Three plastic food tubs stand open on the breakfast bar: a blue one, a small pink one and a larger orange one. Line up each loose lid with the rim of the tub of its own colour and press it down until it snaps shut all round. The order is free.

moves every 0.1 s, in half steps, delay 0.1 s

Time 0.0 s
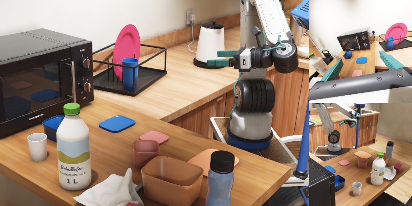C523 R546611610409516539539501592110

hold
R494510498499502497500
R482524497496504492500
R464546493492506487500
R449568490488508479500
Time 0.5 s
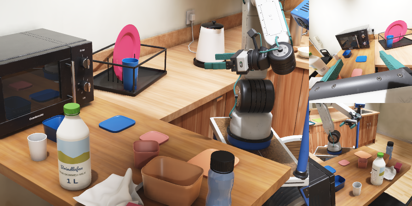C523 R544614610411520540541502591110

R440584485485510474500
R434592484484512472500
R430596482484512472500
R428598482482512469497
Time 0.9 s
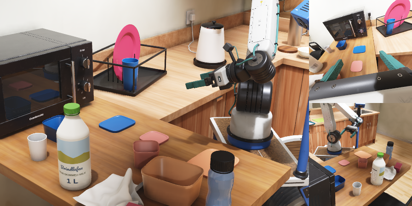C523 R530633607420541544550503587110

R428598482482510469500
R430598482482510471496
R434594484482512471500
R438586483483510474500
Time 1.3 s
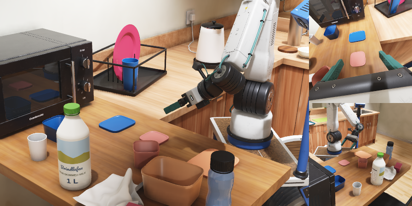C523 R514655603436563544558502581106

R450568485486508479500
R468544490492506487500
R483524495496502492500
R492510498497500497500
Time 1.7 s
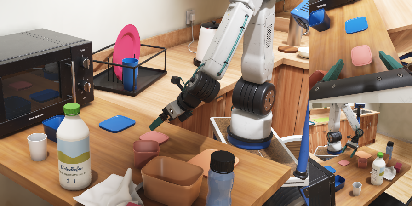C523 R505667601448574542563500578106

R498502499
hold
R500500500
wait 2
R500502500
R494510506
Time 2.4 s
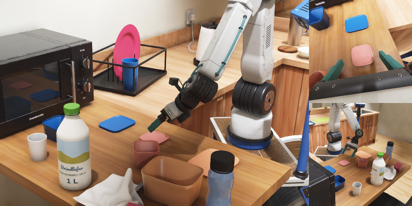C523 R504668600448575541563500578106

R486522512
R477536520
R471544525
R479544521
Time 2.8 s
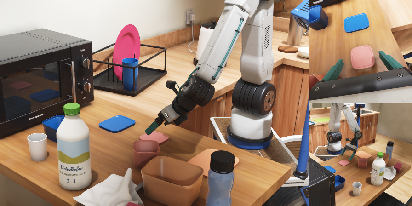C523 R501673603448575542563500578106

R488538511
R494530505
R499522502
R502512501
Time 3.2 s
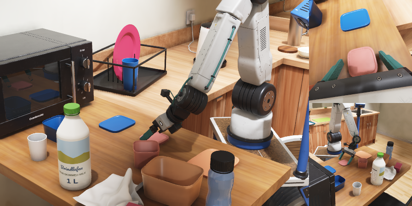C523 R498682606448575542563500578106

hold
hold
R500498500500500500495
hold
hold
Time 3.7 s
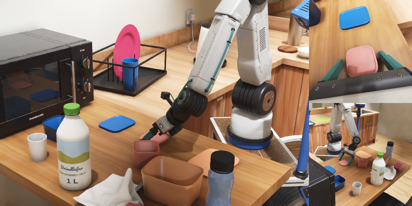C523 R498683606448575542563500578106

R500500500500500500495
hold
R500500500500500500495
hold
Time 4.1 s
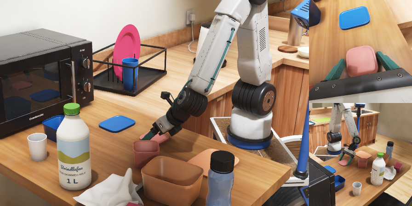C523 R498683606448575542563500578096

R500500500500500500495
hold
R500500500500500500495
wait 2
R500482500
R501462498
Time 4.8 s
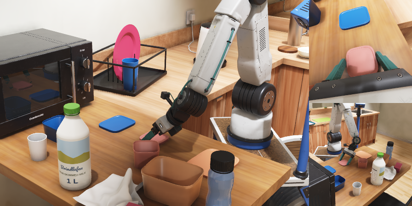C523 R498683606448575542563500578090

R502438492500496500500
R506424481501490498500
R514426460501480498500
R520438437503468499500
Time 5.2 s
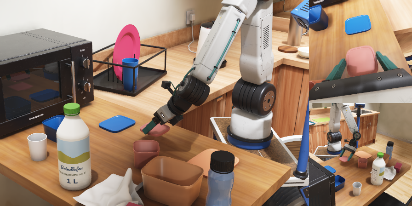C523 R499671604447575540560500580090

R525456420503458499500
R527474412501456496500
R530482411501454496500
R530484411499454497500
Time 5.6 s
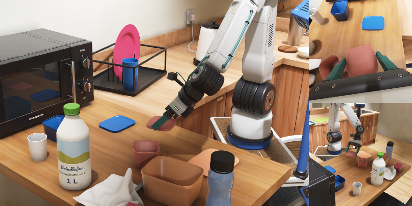C523 R504660588439576525535497594090

R529484415499456497500
R526486422501460496500
R520490441501470498500
R514494462501480498500
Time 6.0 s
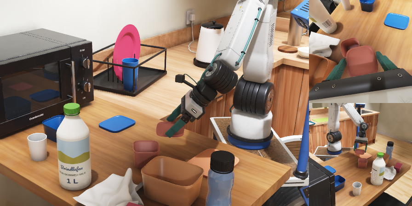C523 R510657569436577505503496600090

R506498481
R502500492498496499500
hold
hold
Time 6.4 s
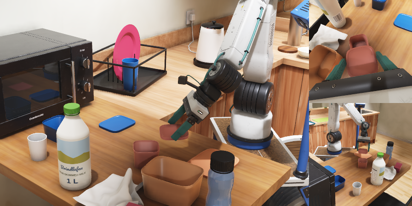C523 R512656564437577499493496600090

hold
R484502499503500499500
R466506496
R448510492503500497500
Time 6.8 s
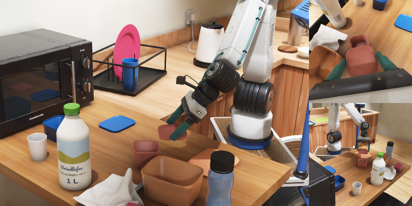C523 R510657563437578499493496600090

R434512490506500495500
R426516488506500495500
R430516489506500495500
R450518493
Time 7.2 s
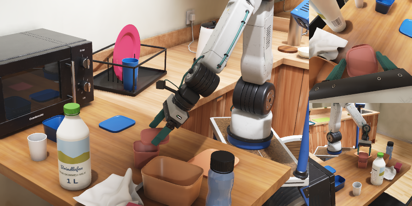C523 R495660561440580502493492599090

R472522495503500499500
R490522499
R498520499
R502518501
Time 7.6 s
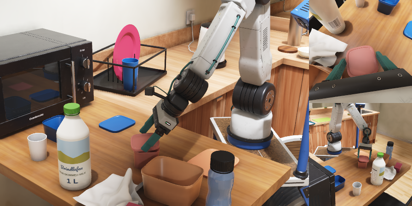C523 R490664560441581503493491599090

R502514501
R505508504
R508502509
R507498511
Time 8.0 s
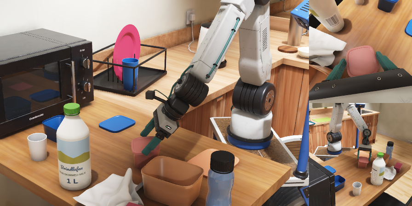C523 R490667561441581503493491599090

R507500511499500502500
R506504508494500505500
R503506503489500509500
R502508501488500511500
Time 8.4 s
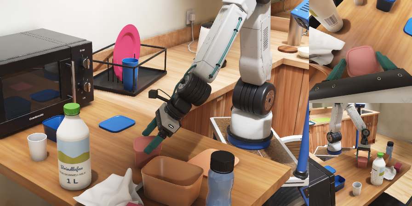C523 R492667563439579501493494600090

R503508499488500511500
R500510500
R500514500
R500518500
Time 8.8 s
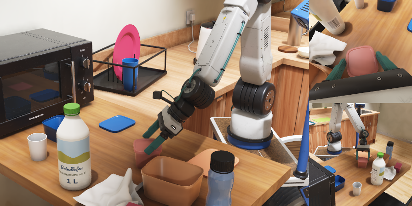C523 R492668563434575495493500600090

R500522500
hold
R500520500501500496516
R500514500
R500508500
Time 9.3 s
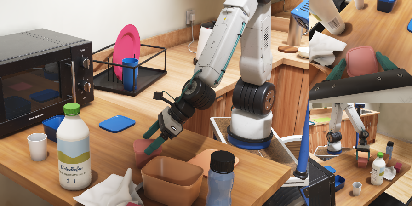C523 R492669563433574496493499600090

R500506500
R500506500499500497500
hold
hold
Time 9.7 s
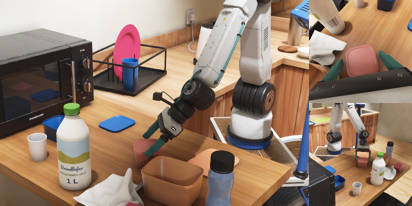C523 R492670562434575496493500600106

hold
hold
hold
R500480500
R499460504498504499500
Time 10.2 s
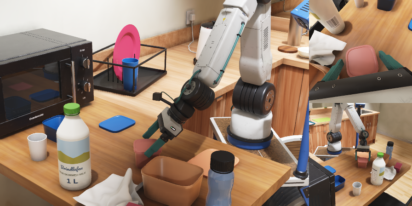C523 R492670563434575496493500600106

R497454516487520494500
R494462525476536488500
R494478532471546487500
R494494534468550488500
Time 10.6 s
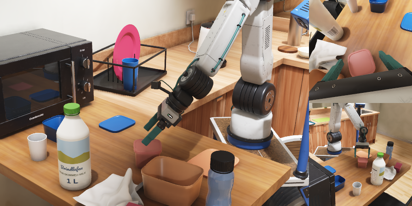C523 R491661566437578498508509599106

R492502531468552488500
R492504533469552486500
R494506534469552486500
R494506532470554489500
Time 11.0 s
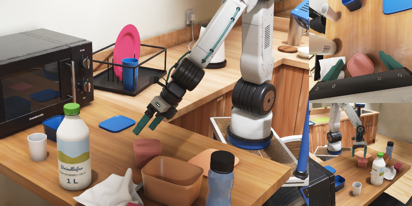C523 R490661573445583501546529584106

R492506531472554489500
R494504532473554487500
R494504532473554487500
R492504531472554489500
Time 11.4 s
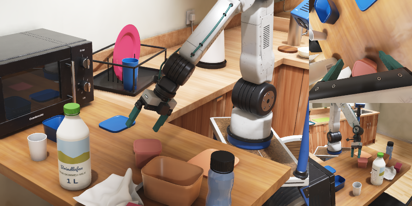C523 R488662580454589503578539550106

R493504529474554490500
R493504529474554490500
R493504529474554490500
R495504530474554488500
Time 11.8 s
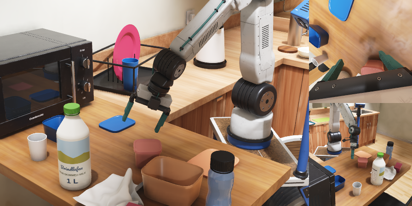C523 R487663587462593501593537505106

R493504529474554488500
R493504529476554488500
R493504529476554488500
R493504529476556488500
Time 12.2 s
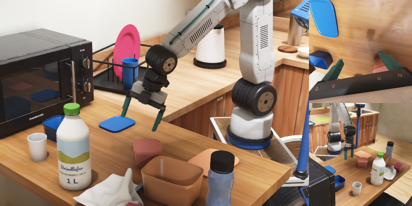C523 R485664593470595497588526460106

R494504527476556488500
R494502527476556488500
R494502527477556487500
R492502527477554487500
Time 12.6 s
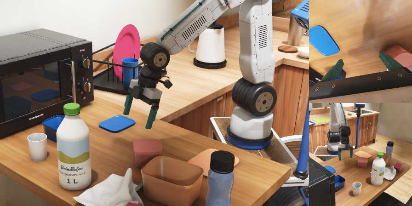C523 R484665599477597490564508423106

R492504527477554487500
R493504529477556487500
R492502527477556487500
R492502527477554487500
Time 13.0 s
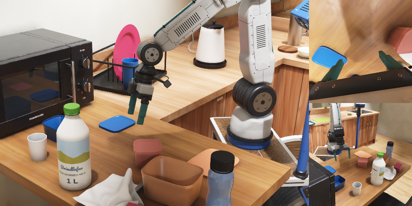C523 R482665605481596482526487404106

R492504527478554485500
R492502527478554485500
R490502526478554485500
R489502528478554485500
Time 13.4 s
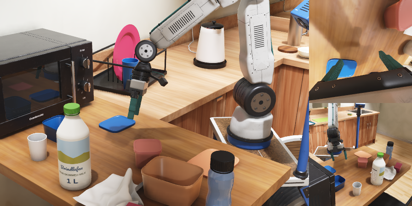C523 R480666611482594472483469406106

R489504528476554484500
R492502527476554484500
R492502527476554482500
R489500528476554482503
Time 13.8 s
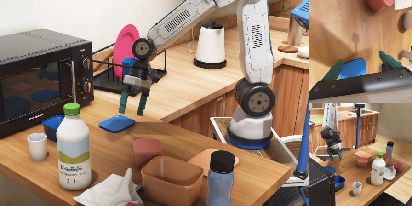C523 R478666617480591463443459429106

R487502527476554482500
R489502528474552482500
R489502528474552483500
R489500528474552483500
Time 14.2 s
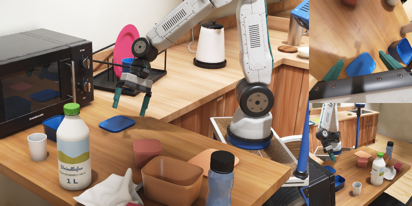C523 R475667623476586455415459467106

R489500528472552481500
R487502529472552481500
R487502529472552481500
R489500530471550480500
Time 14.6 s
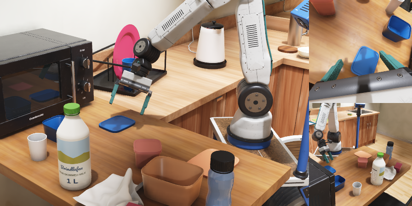C523 R472667630468580449405470512109

R489500530470550482500
R487502527472548483500
R490500524477538487500
R493500517482526490500
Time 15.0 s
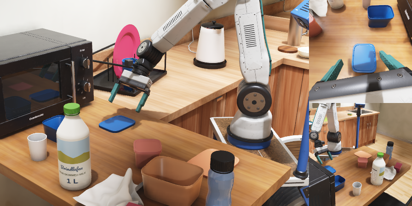C523 R470667636459573446415490551109

R497500510490516493500
hold
R500500500500502500500
hold
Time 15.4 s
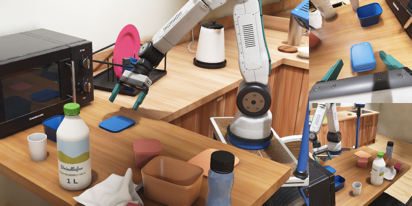C523 R469667639456571445422500563109

R500500500
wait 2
R494512492
R488524484
R482538478
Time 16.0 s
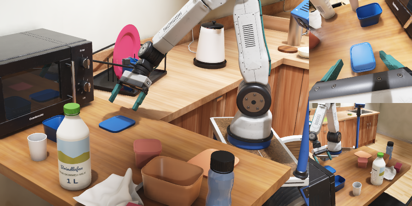C523 R468668638455571445422500563109

R479546474
R482546478
R490540486
R495532494
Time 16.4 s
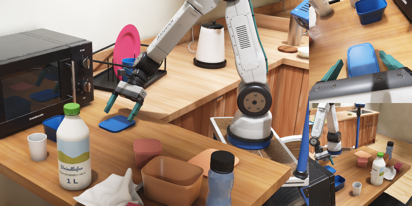C523 R464678633455571445422500563109

R499522497
R500512500
hold
hold
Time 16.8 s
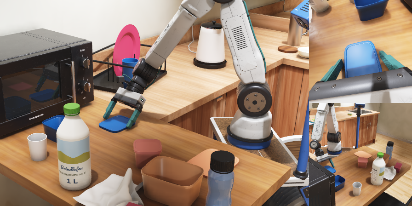C523 R463683632455571445422500563109

R500498500500500500495
hold
hold
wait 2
R502500501500500500495
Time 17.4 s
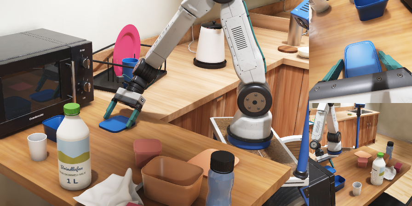C523 R463683632455571445422500563104

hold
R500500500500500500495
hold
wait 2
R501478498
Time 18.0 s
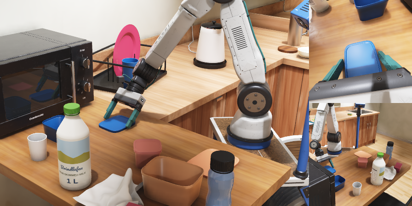C523 R463683632455571445422500563102

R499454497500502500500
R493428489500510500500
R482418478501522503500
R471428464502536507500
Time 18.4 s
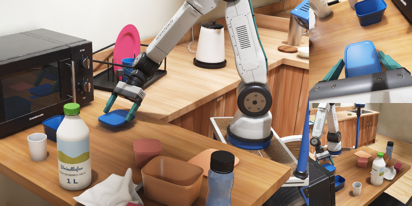C523 R463674631454571447425500566102

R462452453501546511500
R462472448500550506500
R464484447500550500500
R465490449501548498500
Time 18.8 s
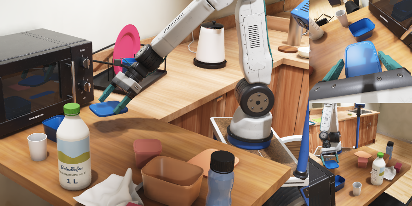C523 R455662622436568465449496586102

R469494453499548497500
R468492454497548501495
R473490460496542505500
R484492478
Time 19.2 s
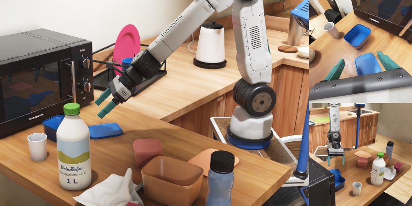C523 R448661611429569490484497599097

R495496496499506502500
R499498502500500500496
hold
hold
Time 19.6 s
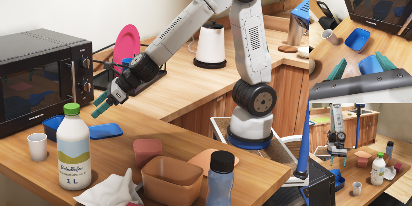C523 R446660608427568497494498600088

R510506507501494498522
R520512517500486494500
R533518527500478494500
R546524535500470494500
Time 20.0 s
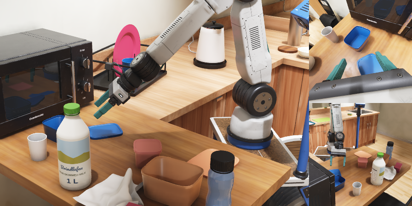C523 R448661610428569493489498599088

R549524538499470496500
R542522534496474499500
R530518524497482503500
R516512515499488504500
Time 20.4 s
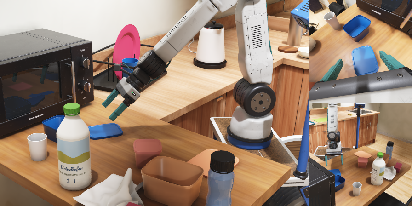C523 R458666617434571477468500595110

R508506507
R503502503
R502500501
hold
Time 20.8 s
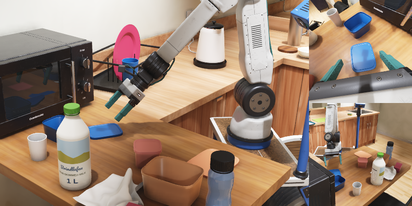C523 R460667620434570474463500593110

hold
R492510498
R485522495
R474536490500498500500
R466546487
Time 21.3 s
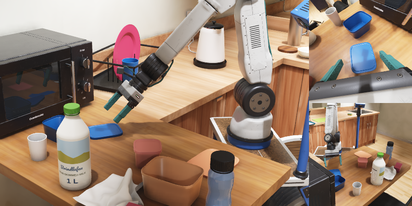C523 R459670619434570474463500593110

R470548489
R481542492
R490532497
R498524499
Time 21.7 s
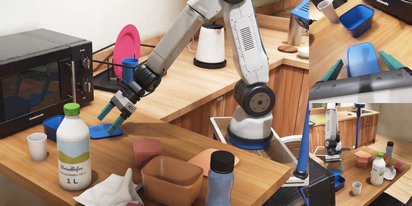C523 R453679617434570473462500593110

R502512501
hold
hold
R500500500500500500495
